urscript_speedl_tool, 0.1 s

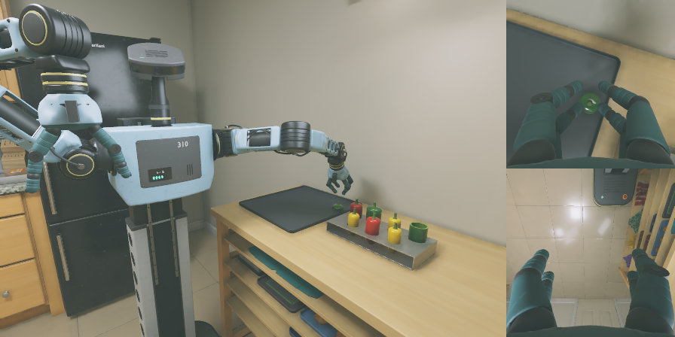R -295 111 435, 0 100 0, 80 0 60, 112, tips 19 -66 131, 19 66 131, -19 66 131, -19 -66 131. L 389 367 1127, 30 87 40, 80 0 -59, 20, tips 18 18 131, 19 -18 131, -19 -18 131, -19 18 131. Base. Camera 1330, 0 23 97, 100 1 0

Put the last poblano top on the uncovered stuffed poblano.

speedl(in_tool([0.000, 0.000, 0.000, 0.00, 0.00, 0.00]), a=5) # right
rq_move(0) # right
set_thumb([0.000, 0.000, 0.000]) # right
set_index([0.000, 0.000, 0.000]) # right
set_middle([0.000, 0.000, 0.000]) # right
set_ring([0.000, 0.000, 0.000]) # right
speedl(in_tool([-0.024, -0.002, 0.042, 0.00, 0.00, 0.00]), a=5) # left
rq_move(210) # left
set_thumb([0.000, 0.000, 0.000]) # left
set_index([0.000, 0.000, 0.000]) # left
set_middle([0.000, 0.000, 0.000]) # left
set_ring([0.000, 0.000, 0.000]) # left
set_base([0.000, 0.000, 0.00])
